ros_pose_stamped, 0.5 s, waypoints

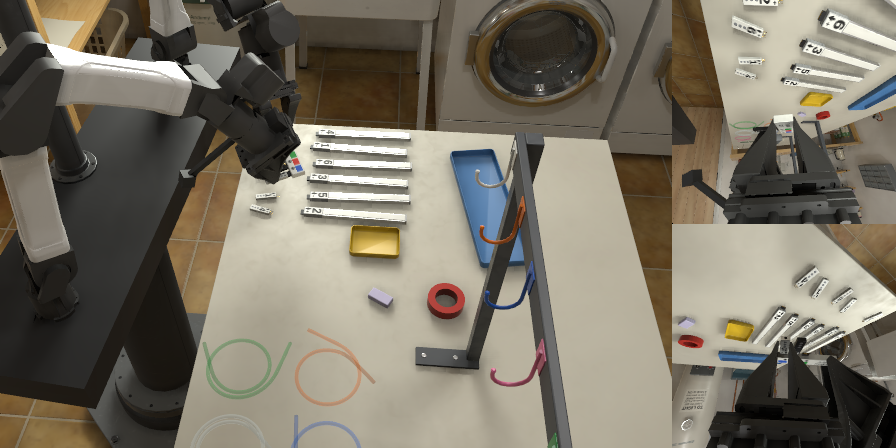R 350 -26 125, 44 35 -83, -50 86 10, 14. L 350 68 134, 36 -53 -77, 86 50 7, 23. Camera 605 -838 961, -11 65 -75, 99 17 0
right_pose: {position: {x: 0.3497, y: -0.0255, z: 0.1252}, orientation: {x: -0.236, y: 0.927, z: 0.119, w: 0.267}}
right_gripper: {position: 0.0138}
left_pose: {position: {x: 0.3500, y: 0.0680, z: 0.1344}, orientation: {x: 0.479, y: 0.809, z: -0.143, w: 0.310}}
left_gripper: {position: 0.0228}

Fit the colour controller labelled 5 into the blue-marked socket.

right_pose: {position: {x: 0.3409, y: -0.0376, z: 0.1411}, orientation: {x: -0.237, y: 0.927, z: 0.124, w: 0.265}}
left_pose: {position: {x: 0.3504, y: 0.0680, z: 0.1352}, orientation: {x: 0.479, y: 0.811, z: -0.142, w: 0.306}}
left_gripper: {position: 0.0135}
